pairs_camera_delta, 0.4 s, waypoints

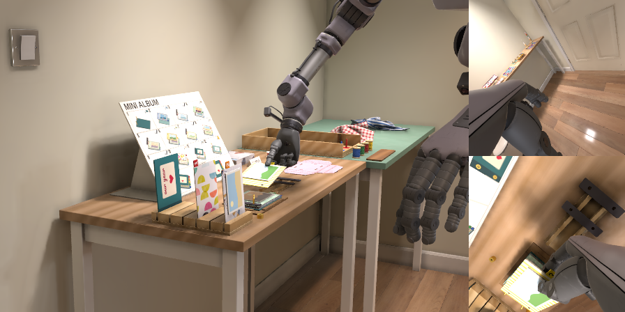R 96 27 1720, -44 44 -78, 4 88 47, 0, tips 15 40 124, 21 55 125, 5 55 125, -12 43 55, -28 40 51. L 240 72 691, -1 98 19, 88 -8 47, 96, tips 15 12 123, 26 -105 124, 5 -106 125, -16 -106 122, -40 -102 103. Base. Camera 439, 1 -98 -19

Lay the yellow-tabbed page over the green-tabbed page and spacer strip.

R: position x=-3 y=+1 z=-5 rotation rx=+0.0 ry=-0.2 rz=+0.0 grip=+1 thumb thumb_x=+2 thumb_y=+13 thumb_z=-5 index index_x=-1 index_y=-6 index_z=-2 middle middle_x=+0 middle_y=-4 middle_z=-2 ring ring_x=+0 ring_y=+0 ring_z=+0 little little_x=+0 little_y=+0 little_z=+0 | L: position x=+0 y=+0 z=+0 | base forward=+0 left=+0 turn_left=+0.0
